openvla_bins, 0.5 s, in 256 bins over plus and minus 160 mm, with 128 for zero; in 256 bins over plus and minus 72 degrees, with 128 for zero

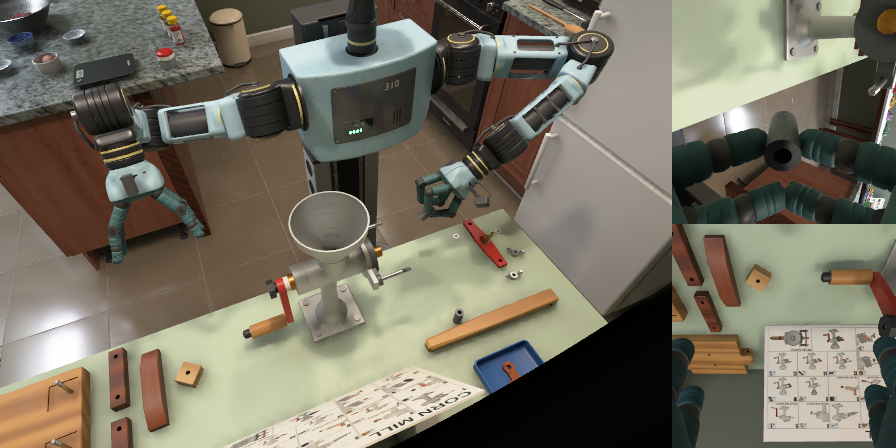R -301 27 711, 23 91 34, 93 -31 21, 112, tips 19 -66 131, 19 66 131, -19 66 131, -19 -66 131. L 186 -31 926, -73 61 30, -59 -35 -73, 14, tips 19 14 109, 19 -15 109, -19 -5 108, -19 7 109. Base. Camera 832, -5 -65 -76

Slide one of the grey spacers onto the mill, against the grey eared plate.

128 128 128 128 128 128 255 128 128 128 128 128 128 128 128 128 128 128 128 79 135 108 112 97 154 0 128 128 128 128 128 128 128 128 128 128 128 128 128 128 128
